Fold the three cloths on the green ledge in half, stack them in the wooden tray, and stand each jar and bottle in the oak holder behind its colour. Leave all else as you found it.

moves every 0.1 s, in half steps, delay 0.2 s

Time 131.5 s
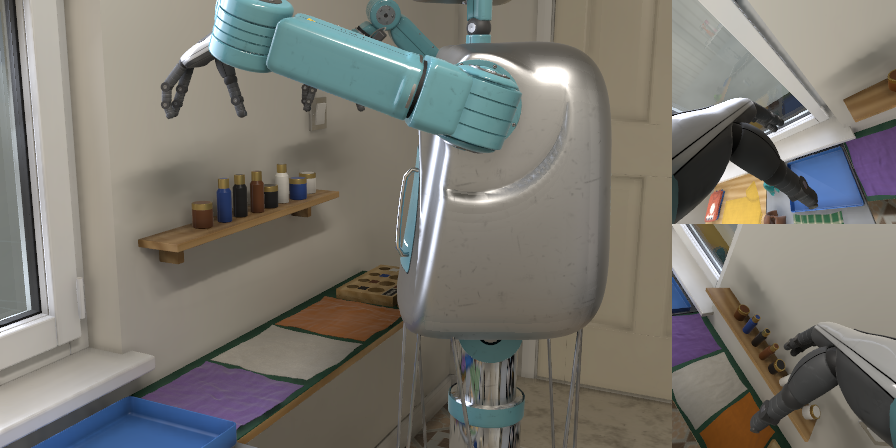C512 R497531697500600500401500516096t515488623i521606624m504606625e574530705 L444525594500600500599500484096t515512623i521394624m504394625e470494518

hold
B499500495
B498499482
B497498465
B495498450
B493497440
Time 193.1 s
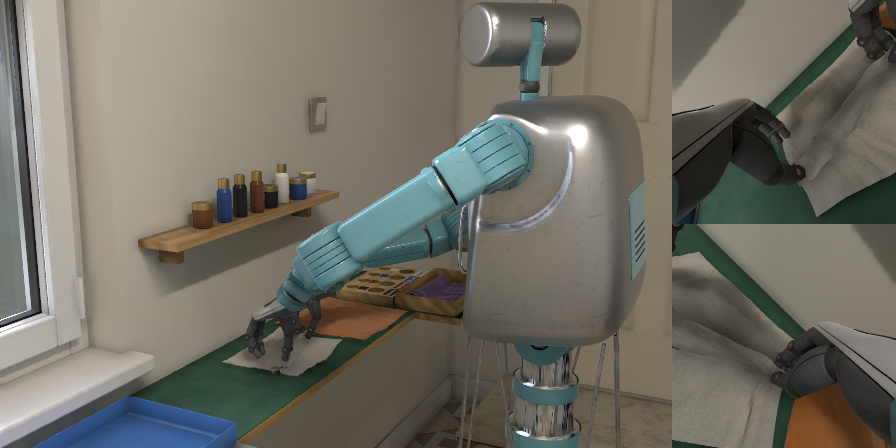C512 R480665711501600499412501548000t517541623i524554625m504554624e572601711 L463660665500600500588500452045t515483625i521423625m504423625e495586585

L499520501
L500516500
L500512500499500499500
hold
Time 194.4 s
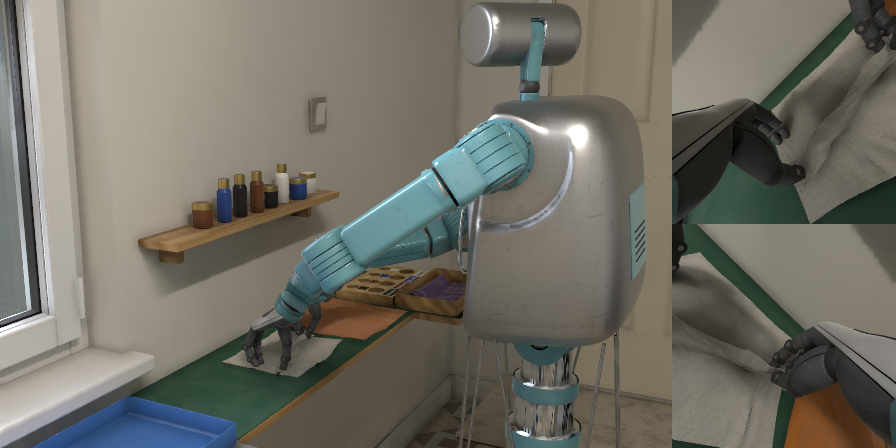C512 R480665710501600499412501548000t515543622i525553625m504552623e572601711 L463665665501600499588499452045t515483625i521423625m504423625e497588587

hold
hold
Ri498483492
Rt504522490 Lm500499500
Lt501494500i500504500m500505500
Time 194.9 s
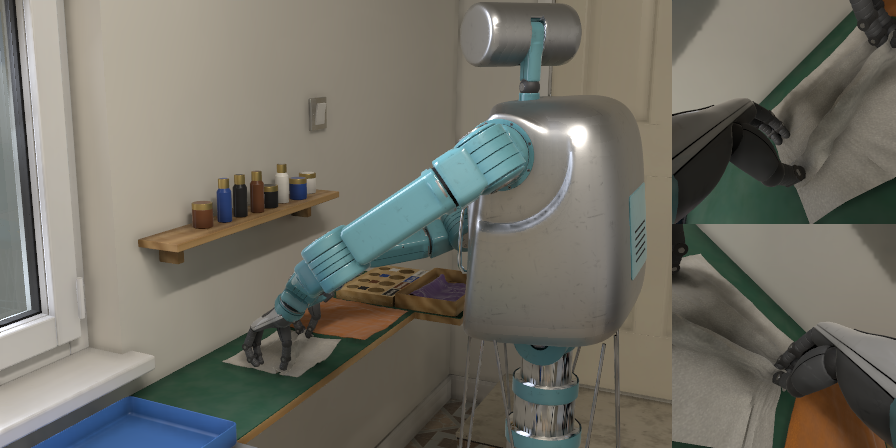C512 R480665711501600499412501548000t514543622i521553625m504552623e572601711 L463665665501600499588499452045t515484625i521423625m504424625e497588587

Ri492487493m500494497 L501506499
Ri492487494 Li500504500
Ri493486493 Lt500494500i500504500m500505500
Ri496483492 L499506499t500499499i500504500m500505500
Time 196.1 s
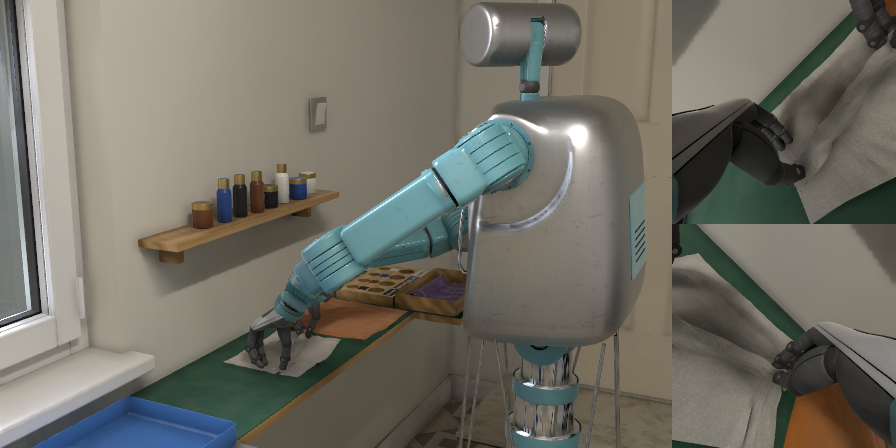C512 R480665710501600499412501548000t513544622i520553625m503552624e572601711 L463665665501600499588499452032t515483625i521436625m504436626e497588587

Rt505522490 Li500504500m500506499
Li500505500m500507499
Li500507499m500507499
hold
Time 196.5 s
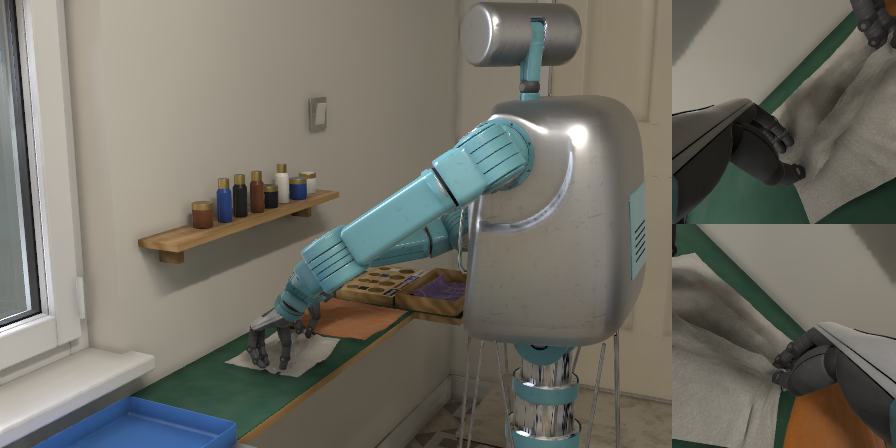C512 R480665711501600499412501548000t515543623i525552625m504552624e572601711 L463665665501600499588499452027t515483625i521440626m504441626e497588587

Li500505500m500505500
Li500505500m500505500
Li500505500m500505500
Li500506499m500506500
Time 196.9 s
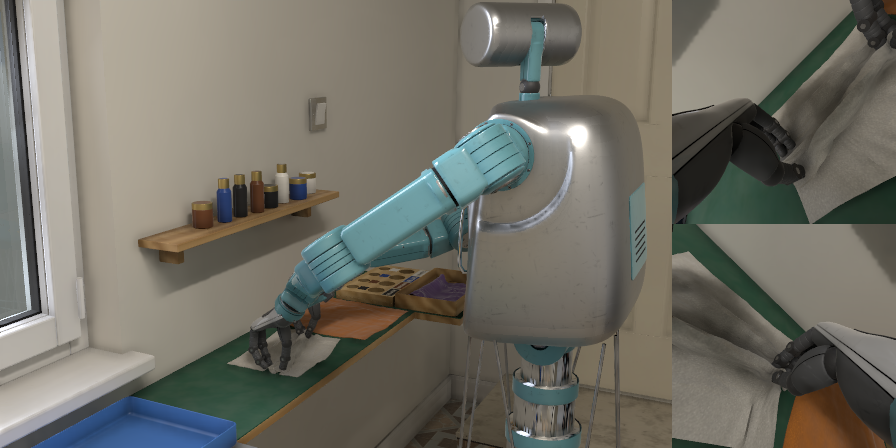C512 R480665711501600499412501548000t515543623i525552625m505553624e572601711 L463665665501600499588499452021t515483625i521446626m504447625e497588587

Lt500493499i500503499m500501499
Lt500488498i500505498m501502498
Lt501484498i499507497m501503498
hold
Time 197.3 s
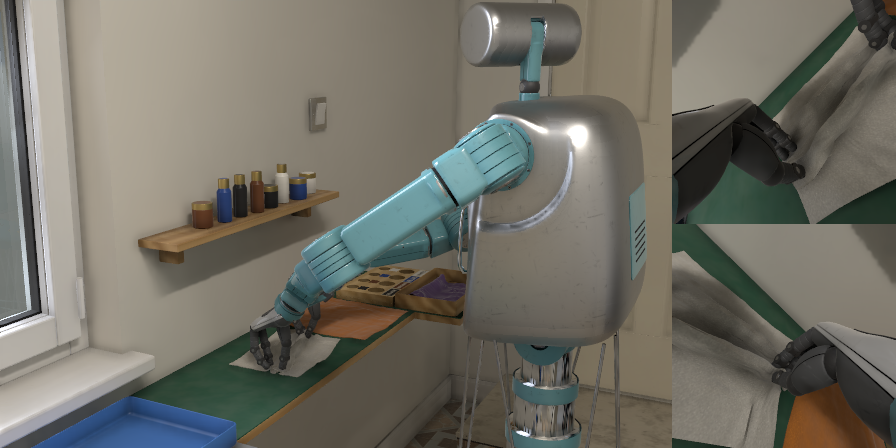C512 R480665711501600499412501548000t515543623i525552625m505553624e572601711 L462665665501600500588499452013t515480624i521450625m504452625e497588587

hold
Lt501491499i500505499m500502500
Lt501491498m500502500
hold
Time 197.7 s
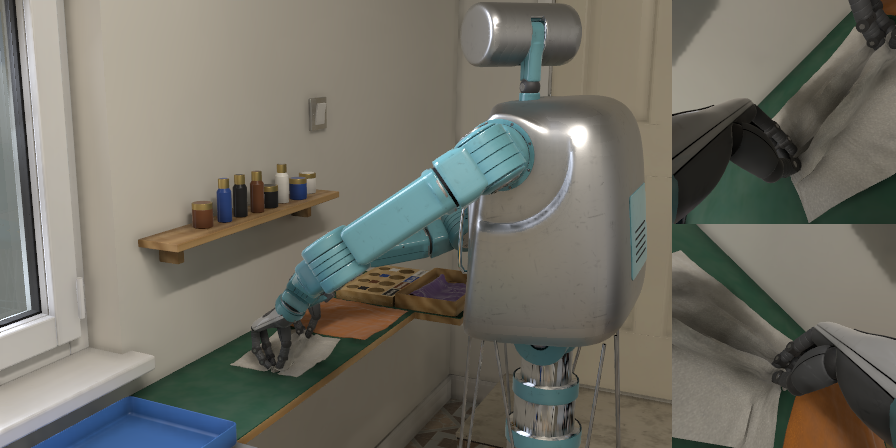C512 R480665711501600499412501548000t515543623i525552625m505553624e572601711 L463665665501600499588499452003t515473624i520454624m505455624e497588587

Lt501490498i500504499
Li499504498
hold
Lt501490498
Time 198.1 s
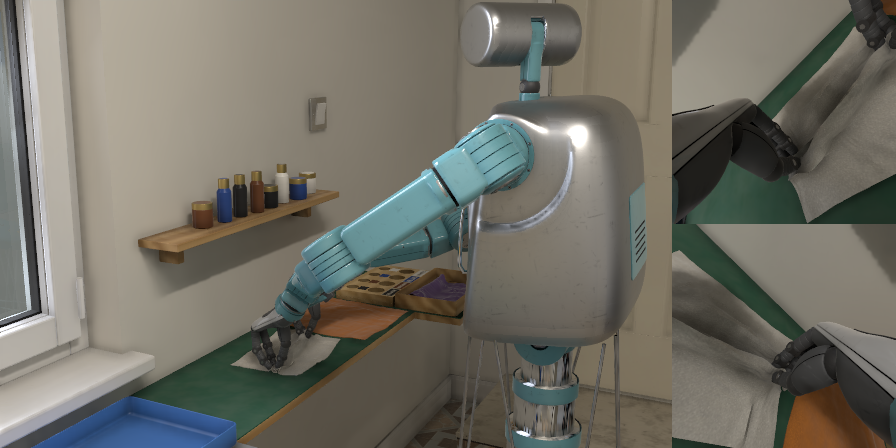C512 R480665711501600499412501548000t515543623i525552625m505553624e572601711 L463665665501600499588499452000t515471624i521456623m505455624e497588587

Li500502499
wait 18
R500502500 L499504499
R501498499 L497500500
R503492500 L496494499
R504488499 L494490500
R503482497501500501500 L496484501501500501500
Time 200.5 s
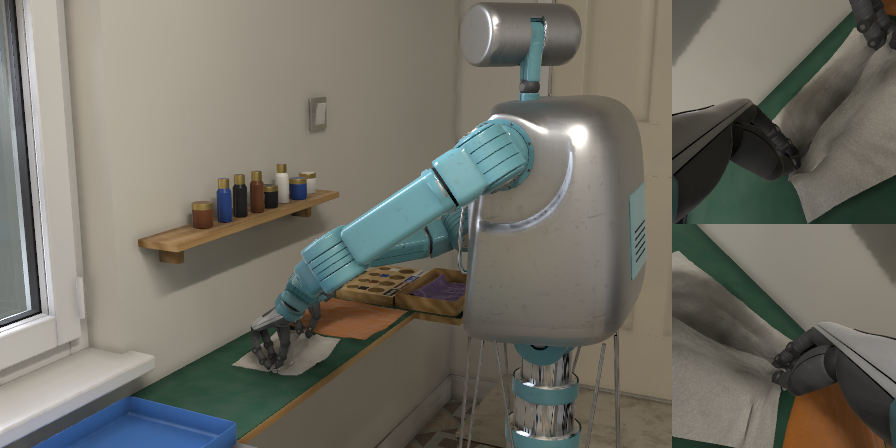C512 R481665711501600499412501548000t515543623i525552625m505553624e573601712 L463665665501600499588499452000t515471624i520457623m505455625e497587587

R504480499 L494480503
R506478497 L494478503
R506478497 L494478503
R506478497 L496478501
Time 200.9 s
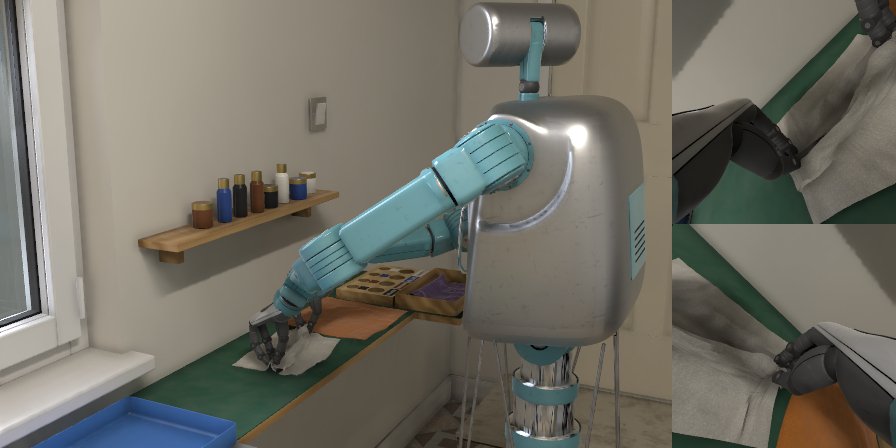C512 R482661710500600500412500548000t515543623i525552625m505553624e575602713 L461661666500600500588500452000t515471624i520457623m505455625e496586586

R506480497 L496478501
R504482499 L494482503
R503486500 L494486503501498501500
R501488499 L499490501
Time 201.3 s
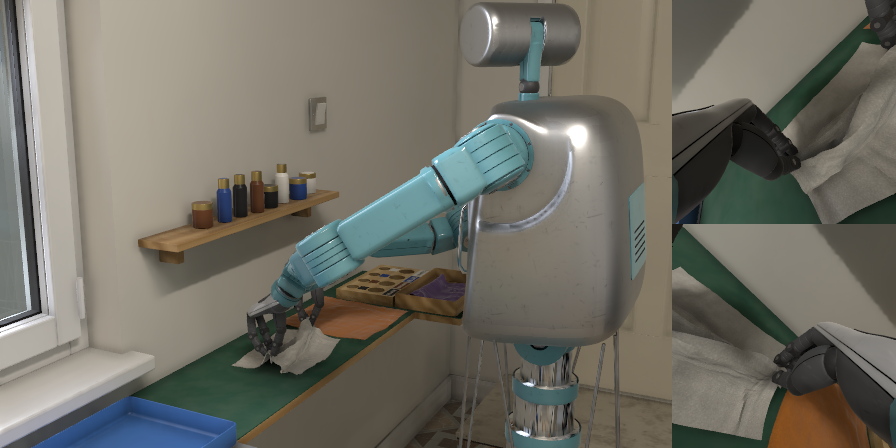C512 R483656709500600500412500548000t515543623i525552625m505553624e576602715 L460656666500600500588500452000t515470624i520457623m505455625e495584586

R501490499501500501500 L500492500500500500500
hold
hold
hold
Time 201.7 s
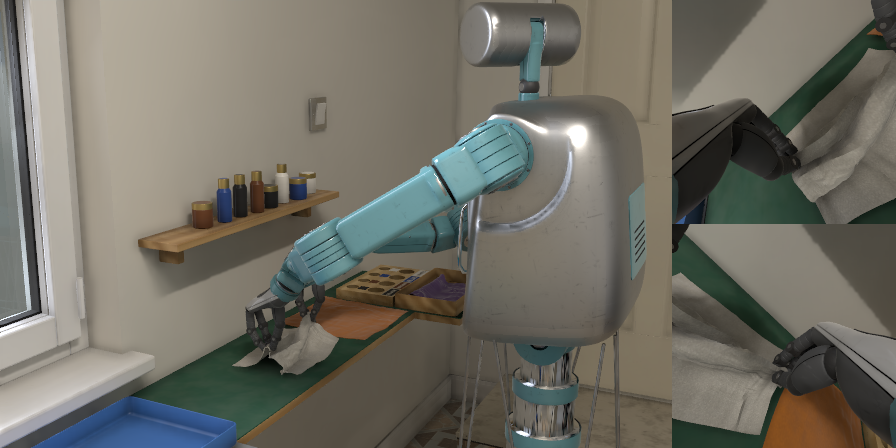C512 R483654709500600500412500548000t515543623i525552625m505553624e576602715 L460654666500600500588500452000t515470624i520457623m505455625e494583585

R500496500 L500496500
R500492500 L500490500
R501486499 L499484501
R501480499 L499480501
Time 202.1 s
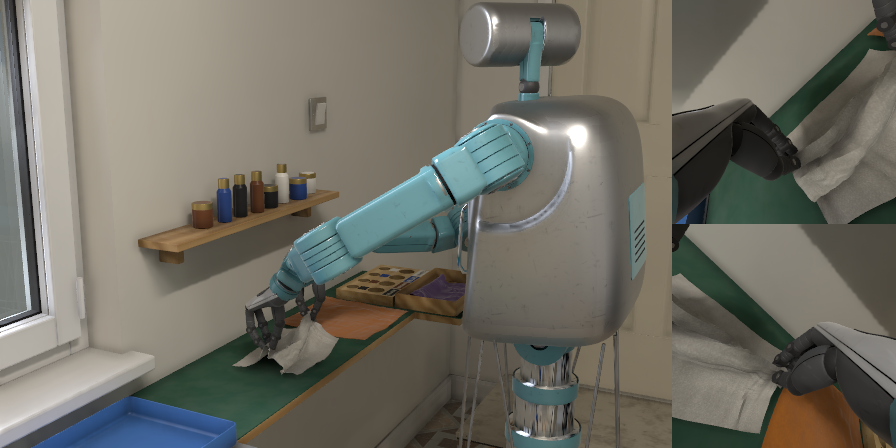C512 R483653709500600500412500548000t515543623i525552625m505553624e576602715 L460653666500600500588500452000t515470624i520457623m505455625e494583585

R503474497 L500474500
R504470499 L499470499
R506466497499500499500 L500466500e489478495
R507462496 L500462500
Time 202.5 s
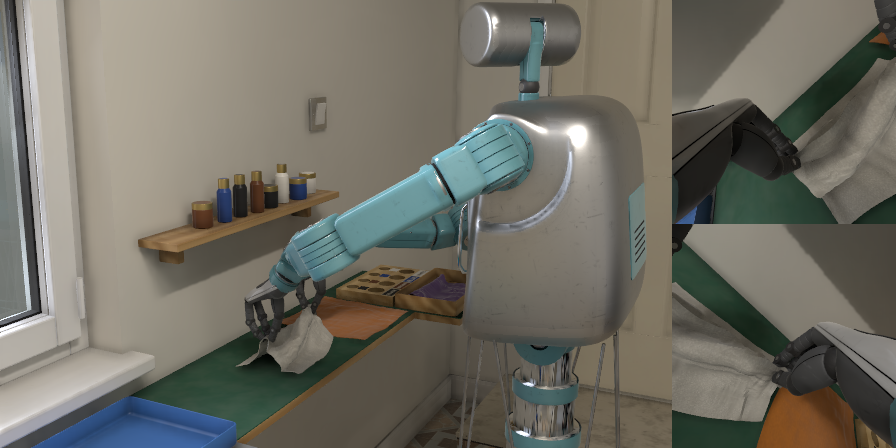C512 R484648709499600500412499548000t515543623i525552625m505553624e577602717 L460648666500600500588500452000t515470624i520457623m505455625e493581584

R508460494 L500458500
R511460494 L501458499
R511460494 L506458497
R511462494e499492513 L510460496
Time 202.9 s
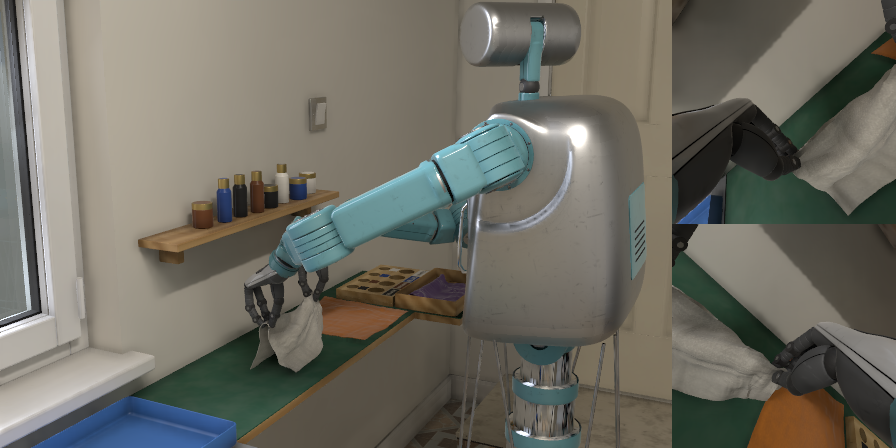C512 R486639708500600500412500548000t515543623i525552625m505553624e577601718 L460639666500600500588500452000t515470624i520457623m505455625e491577583

R513462493 L513460493
R515464493 L514464491
R517466491 L515468490
R514472491 L514472491
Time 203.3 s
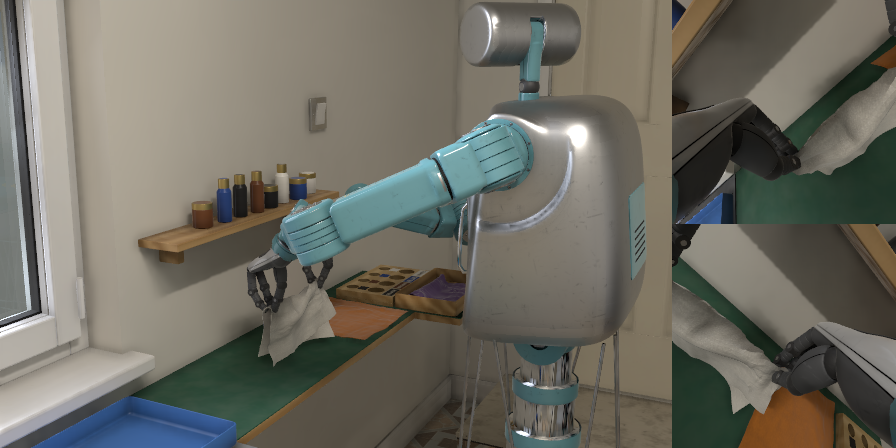C512 R489631706500600500412500548000t515543623i525552625m505553624e577599721 L462631665500600500588500452000t515470624i520457623m505455625e489574580

R511478494 L514478494
R510482496 L511482494
R508486497 L507486496
R506490497 L506490497
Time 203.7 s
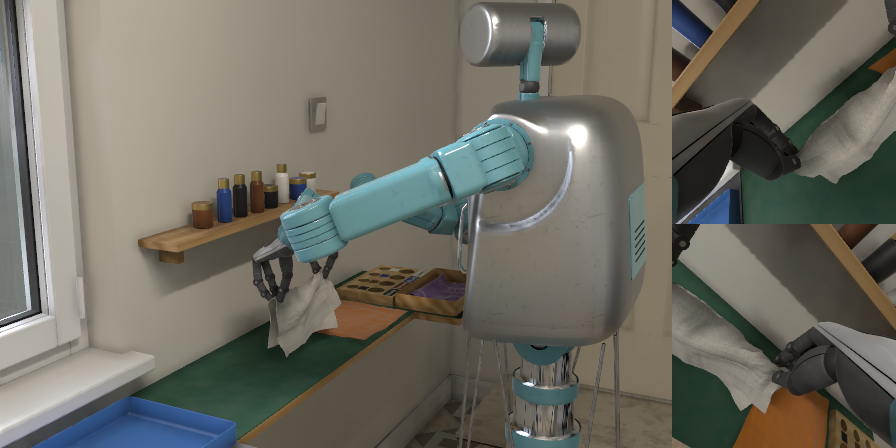C512 R491626705500600500412500548000t515543623i525552625m505553624e578599721 L465626663500600500588500452000t515470624i520457623m505455625e489572578

hold
hold
hold
hold
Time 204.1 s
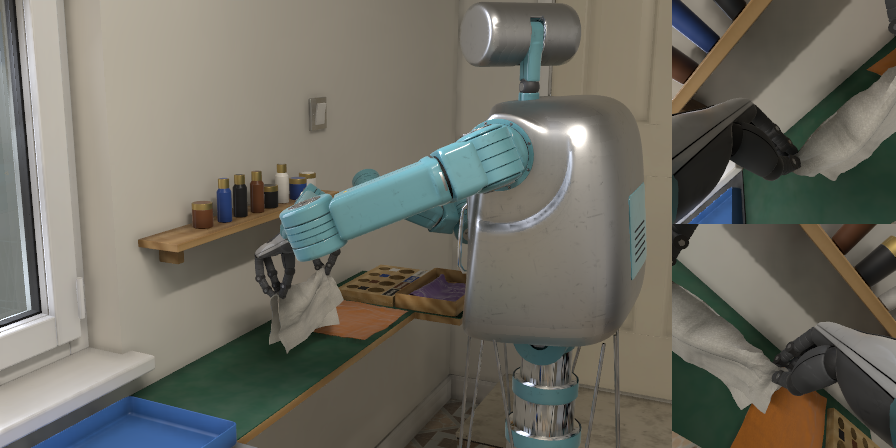C512 R492625705500600500412500548000t515543623i525552625m505553624e578599722 L466624663500600500588500452000t515470624i520457623m505455625e488572577

hold
hold
hold
hold
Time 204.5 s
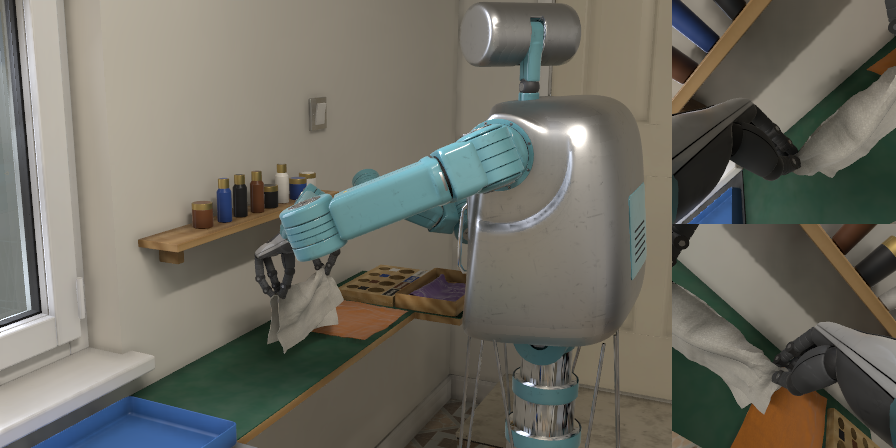C512 R492625705500600500412500548000t515543623i525552625m505553624e578599722 L466624663500600500588500452000t515470624i520457623m505455625e488572577

hold
hold
hold
R503500497 L501502496
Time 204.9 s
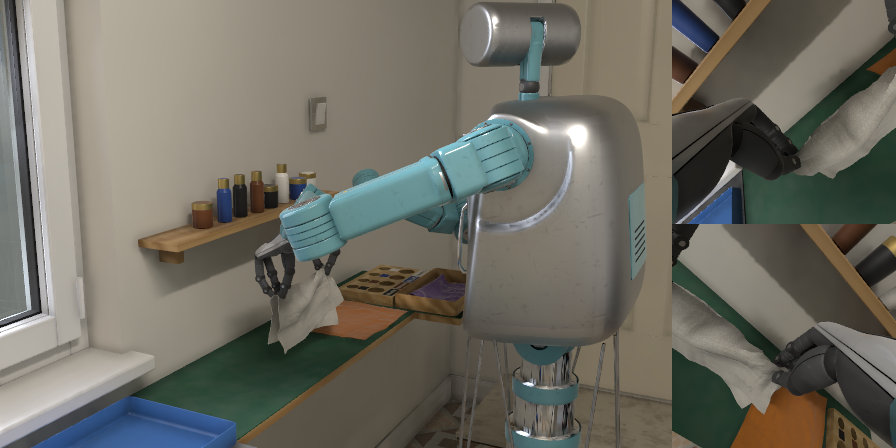C512 R492625705500600499412500548000t515543623i525552625m505553624e578599722 L466625663500600500588500452000t515470624i520457623m505455625e488572577

R506502491 L506504491
R507506487 L507506487499500499500
R508510483500500497500 L505508483
R507512479 L507510479499500499500e498496482
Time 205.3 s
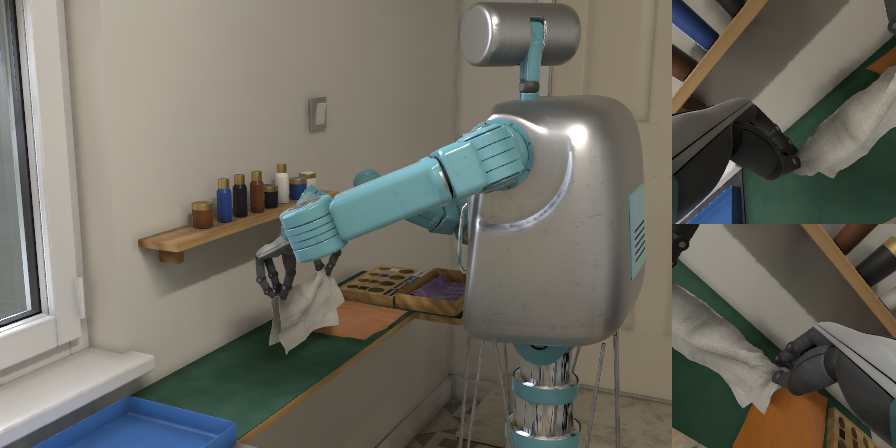C512 R493625703500600499412500548000t515543623i525552625m505553624e578600721 L467625661500600500588500452000t515470624i520457623m505455625e489572576

R508514474500502497500 L508514474499502499500
R507518470499500496500 L508518472497502497500
R505524469497500494500 L507524470496500496500
R504532473497500494500 L501530473497500494500
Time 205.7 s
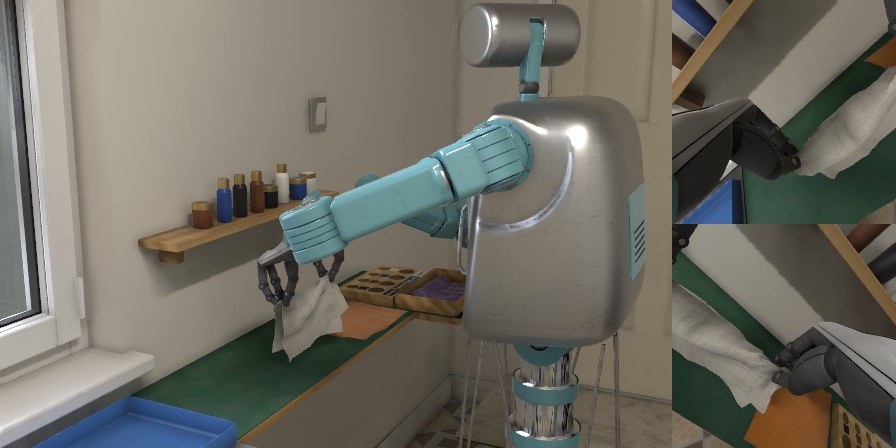C512 R495628698503600499412503548000t515543623i525552625m505553624e578602718 L469628656502600499588498452000t515470624i520457623m505455625e489572571

R500536480496500493500 L498534479496500493500
R489534495496500493500 L491536492494500492500
R477532506496500493500 L482534505496500490500
R470528513496500493500 L473530510497500492500
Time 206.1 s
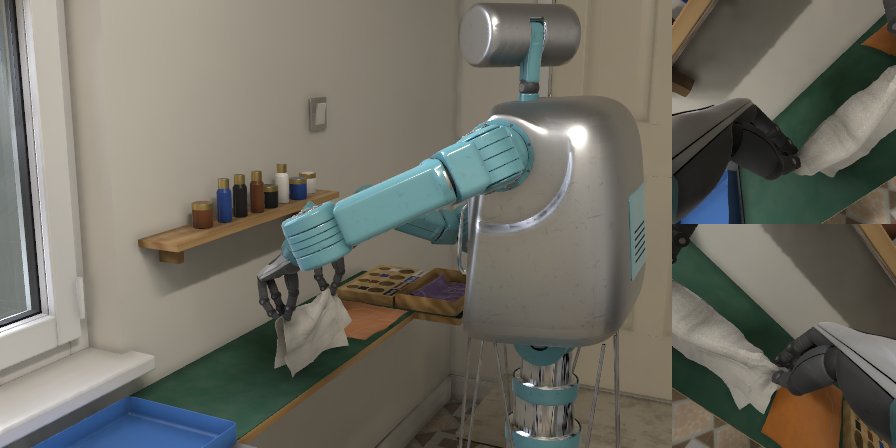C512 R494635694508600496413508548000t515543623i525552625m505553624e577603714 L468635652507600495587492452000t515470624i520457623m505455625e490574569

R468526513496500493500 L469526512497500494500
R468528513 L469526512496500496500
R472530515497500497500 L470528513497500497500
R473530516497500497500 L472528515499500496500
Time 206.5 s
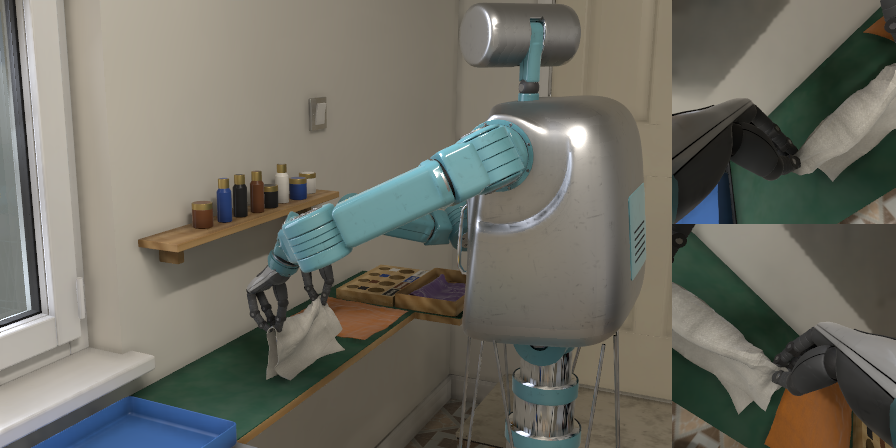C512 R488642696513599494413514548000t515543623i525552625m505553624e572600712 L462641654512599492587486452000t515470624i520457623m505455625e490575575

R475530515497500497500 L472530515
R475532515 L475530515500500497500
R476532513499500499500 L476530516499500499500e503504534
R478532514 L476532513e503504534
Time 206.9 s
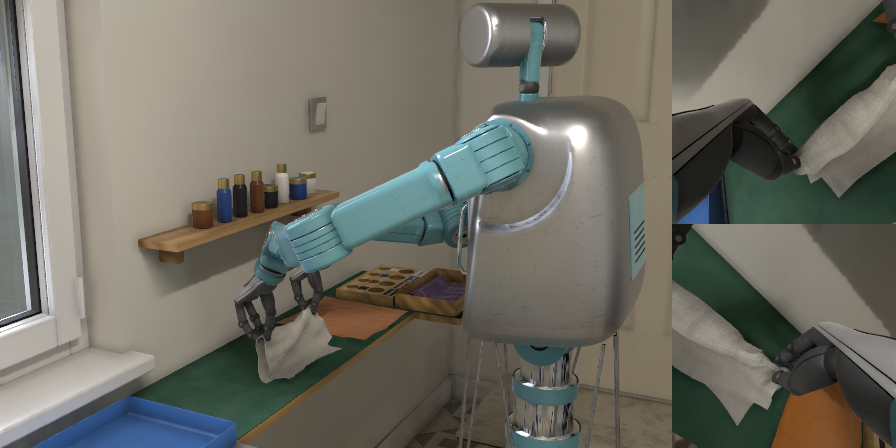C512 R483648699515599492414517547000t515543623i525552625m505553624e568598710 L457648657515599491586483452000t515470624i520457623m505455625e491577581

R476532513 L478532512
R480532512 L482532510
R483528509e479480493 L483526509
R487524507e480478497 L487522507
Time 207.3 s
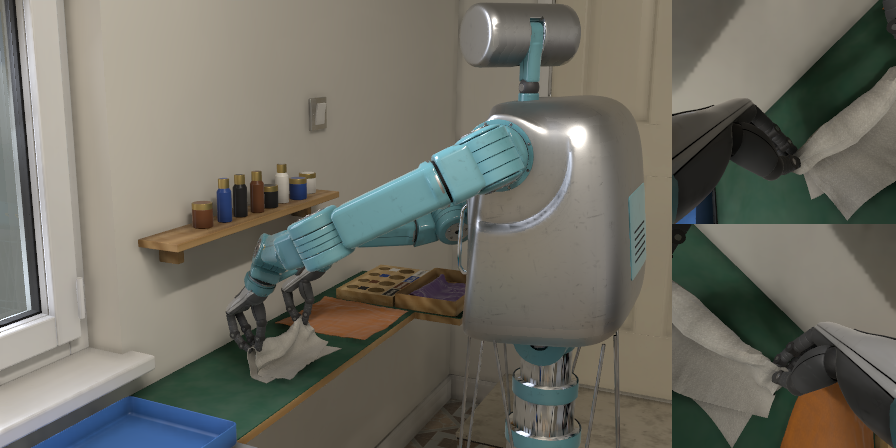C512 R478655702516598491414518547000t515543623i525552625m505553624e563595707 L452654660515598491586482452000t515470624i520457623m505455625e492579588

R489518506e484482496 L490518504
R492514503e487490496 L493516504
R494510503e491492497 L494510503
R499506501e496496499 L499506501
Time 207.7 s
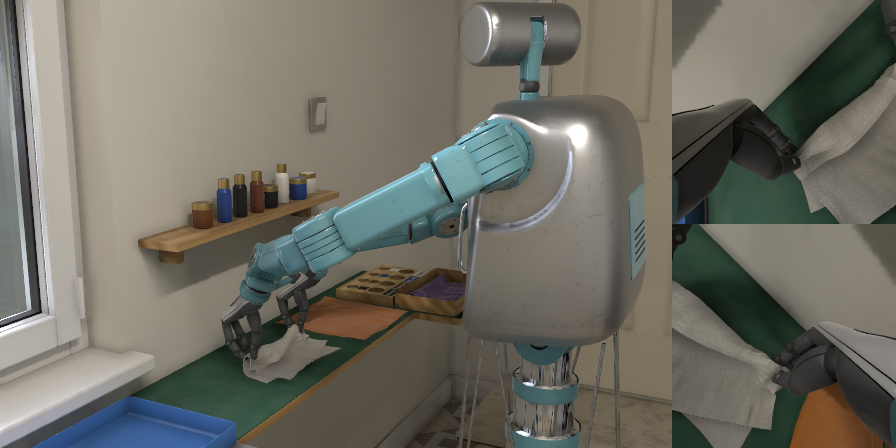C512 R475659703515598492414518547000t515543623i525552625m505553624e560591706 L450659661515598491586483453000t515470624i520457623m505455625e493580592

Re497498500
L500500500
hold
hold
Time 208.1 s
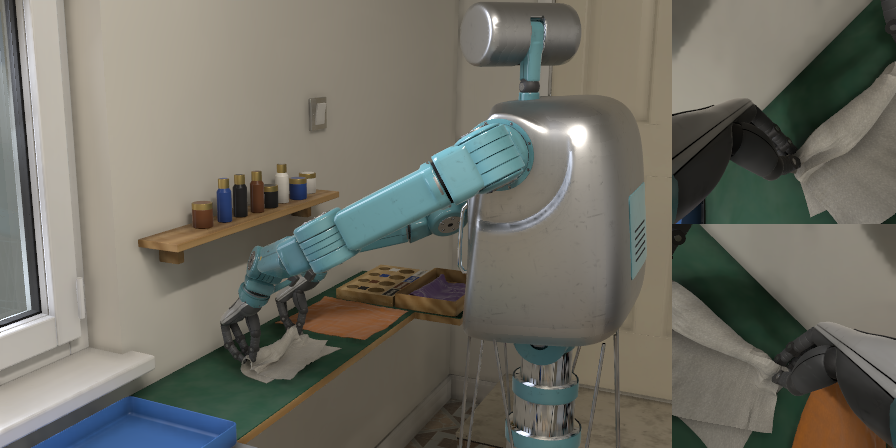C512 R475660703515598491414517547000t515543623i525552625m505553624e559590706 L449659661515599491586483452000t515470624i520457623m505455625e494581593

R501500499501502501500
R503500497501504501500
R507500496503504503500e507506513
R511500494503506503500e513508518
R514500491503506506500e516512515
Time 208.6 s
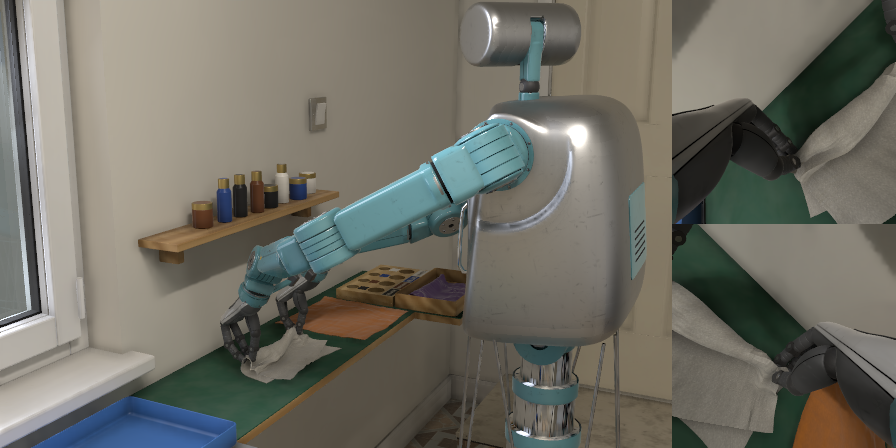C512 R475660703514599492414516549000t515543623i525552625m505553624e561591707 L449659661515599491586483452000t515470624i520457623m505455625e494581593

R515500487503508506500e519516510
R517500486503508506500
R515502487503508506500
R517502488506510506500
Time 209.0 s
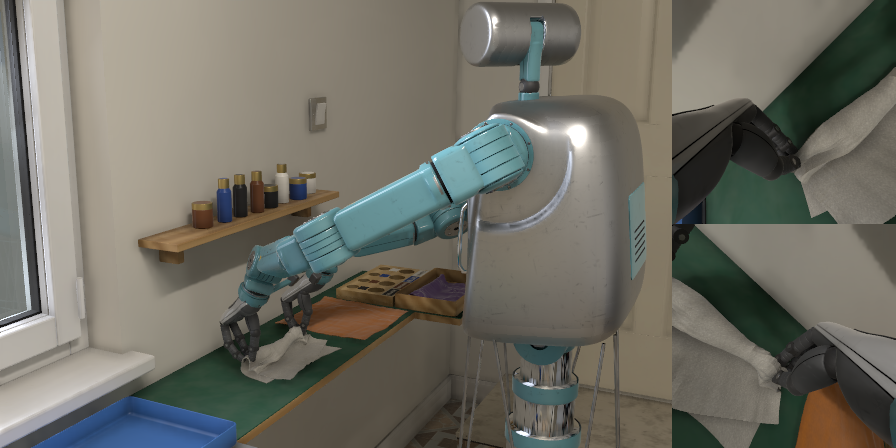C512 R478660701510599494416512554000t515543623i525552625m505553624e564595709 L449659661515599491586483452000t515470624i520457623m505455625e494581593

R517500488506510506500
R517502488504508507500
R517504488504508507500
R514504488506506506500
